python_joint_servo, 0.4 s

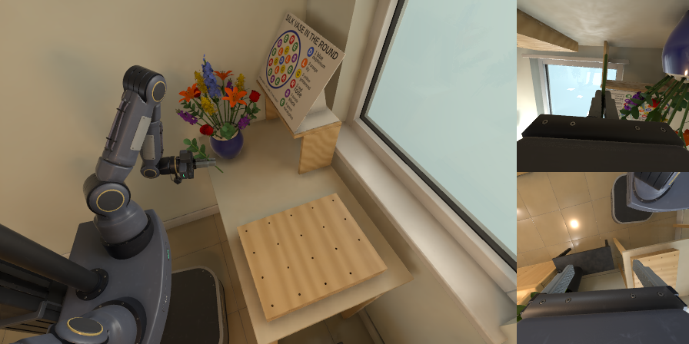R joints 35 -13 19 82 -15 104 -20, 282 -376 409, 0 0 -100, 0 100 0, 110. L joints 29 39 -38 145 -59 -100 -8, 370 351 118, 99 -3 -13, 3 100 2, 5. Torso joints 518. Base. Camera 458 -298 806, 8 63 -77, 98 -20 -6
right.servo_j([0.602, -0.227, 0.340, 1.431, -0.269, 1.823, -0.348])
right.gripper.move(0.110)
left.servo_j([0.512, 0.676, -0.657, 2.530, -1.022, -1.753, -0.137])
left.gripper.move(0.005)
torso.move(0.518)
base.move(0.000, 0.000, 0.000)

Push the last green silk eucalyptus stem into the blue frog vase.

right.servo_j([0.602, -0.226, 0.342, 1.427, -0.271, 1.826, -0.347])
left.servo_j([0.748, 0.635, -0.532, 2.532, -0.875, -1.816, -0.113])
left.gripper.move(0.000)
torso.move(0.517)
